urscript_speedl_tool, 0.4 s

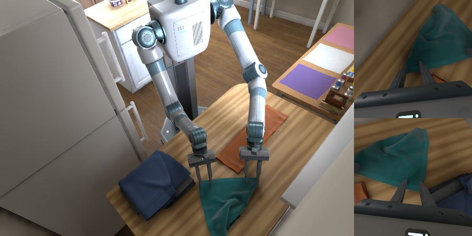R 10 1079 475, 9 88 -47, -98 0 -18, 40. L 235 1079 478, -6 85 -52, -99 0 12, 42. Base. Camera 1882, -9 76 64, 99 12 0

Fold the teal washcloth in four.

speedl(in_tool([-0.003, 0.001, 0.006, 0.00, 0.00, 0.00]), a=5) # right
rq_move(175) # right
speedl(in_tool([-0.005, -0.001, 0.005, 0.00, 0.00, 0.00]), a=5) # left
rq_move(178) # left
set_base([0.000, 0.000, 0.000])
